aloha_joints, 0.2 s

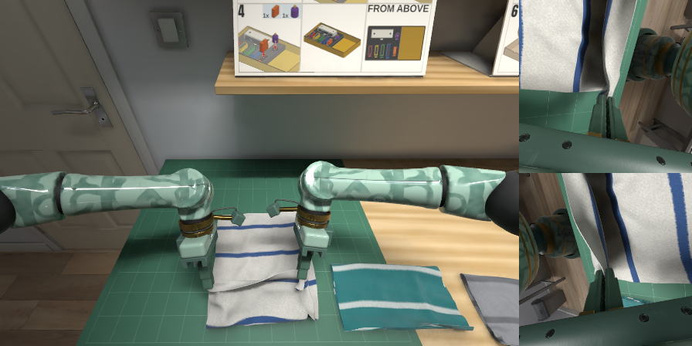R joints 84 29 -102 95 137 -95 2, 364 -95 869, -50 13 -85, 86 0 -51, 2. L joints 83 33 -102 101 135 -95 4, 343 113 867, -51 -12 -85, -86 0 51, 2. Torso joints 328. Base. Head 0 43. Camera 153 0 1369, 73 0 -68, 0 -100 0
[1.454, 0.573, -1.774, 1.754, 2.351, -1.654, 0.064, 0.02, 1.470, 0.503, -1.775, 1.655, 2.386, -1.656, 0.033, 0.02, 0.328, 0.000, 0.000, 0.000, 0.001, 0.750]

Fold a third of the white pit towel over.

[1.436, 0.499, -1.791, 1.586, 2.451, -1.739, 0.002, 0.03, 1.448, 0.412, -1.790, 1.452, 2.493, -1.758, -0.035, 0.03, 0.327, 0.000, 0.000, 0.000, 0.002, 0.751]
